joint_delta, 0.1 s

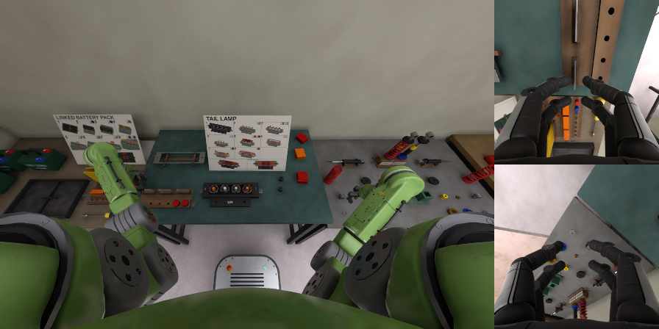R joints 45 -14 39 93 127 139 43, 356 -474 127, 11 -11 -99, 78 63 1, 37, tips 18 -27 147, 18 27 147, -18 27 147, -18 -27 147. L joints 40 7 48 42 41 -120 2, 452 510 84, -1 0 -100, -100 -1 1, 16, tips 19 16 147, 18 -16 147, -18 -16 146, -18 16 147. Torso joints 832. Base. Head 0 57. Camera 103 0 816, 54 0 -84, 0 -100 0

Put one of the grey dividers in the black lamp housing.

R500500500500500500500499i500500500m500500500r500500500 L496496497502496507500501t500500500i500500500m500500500r500500500 B500500500 E500499
